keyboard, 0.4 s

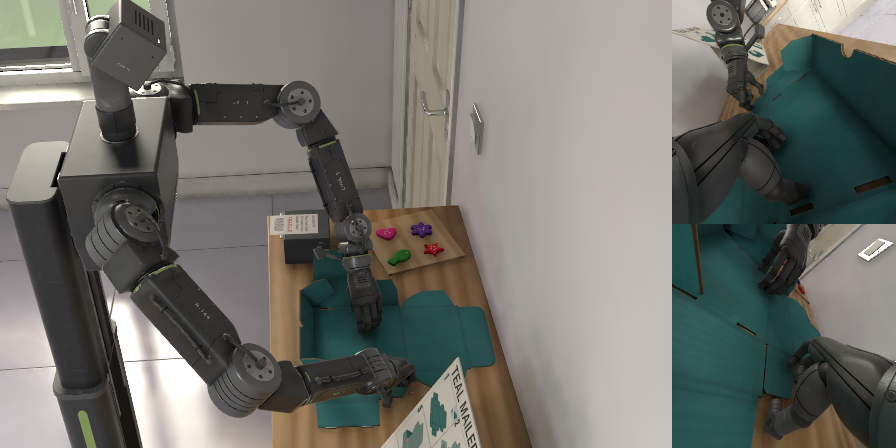R 93 1396 1275, 18 98 4, 38 -11 92, 30, tips 13 10 91, 13 68 91, 5 37 62, -8 34 55, -18 33 50. L 22 1384 1477, 0 100 0, -24 0 97, 59, tips 13 -3 104, 18 -77 105, 4 -73 104, -10 -75 102, -23 -76 91. Base. Camera 1397, -1 60 80, 100 2 0

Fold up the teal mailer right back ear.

R> r2 w7 i2 l1 x1 L> x4
